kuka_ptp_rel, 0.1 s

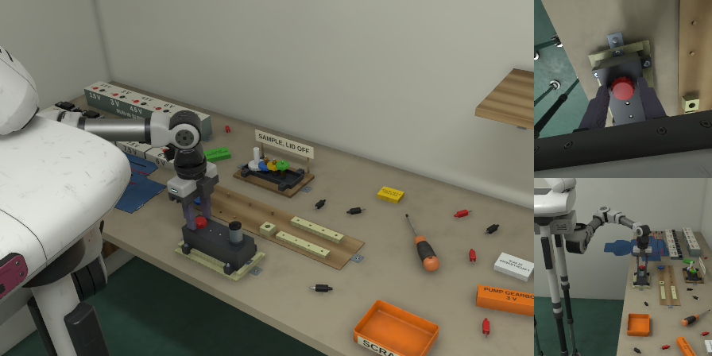R joints -69 104 88 125 77 84 42, 626 30 82, -1 -1 -100, 99 -14 -1, 40. Torso joints 568. Camera -229 -677 892, 72 44 -55, 49 -87 -6

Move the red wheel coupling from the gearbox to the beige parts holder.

PTP_REL {A1 -0.12, A2 -0.03, A3 0.06, A4 0.21, A5 0.08, A6 -0.08, A7 -0.08}
